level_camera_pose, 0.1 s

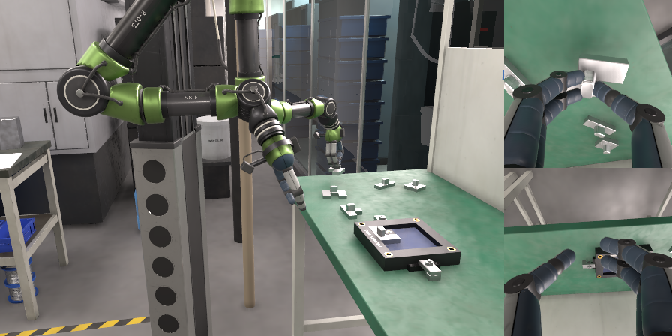R 93 337 855, 37 93 6, -16 0 99, 28, tips 0 -23 146, 12 22 146, -12 22 146. L 321 473 1574, 10 98 -16, 58 8 81, 8, tips 0 13 143, 12 -12 146, -12 -12 145. Base. Camera 549, -1 29 96, 100 2 0
R523584464537593506484500599028t500500500i500500500m500500500 L580618644510598484558508581008t500500500i500500500m500500500 B500500500

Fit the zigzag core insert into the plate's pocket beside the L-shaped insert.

R523584464537593506484500599029 L581617640510598484557508582000t500473484i500522489m500522489
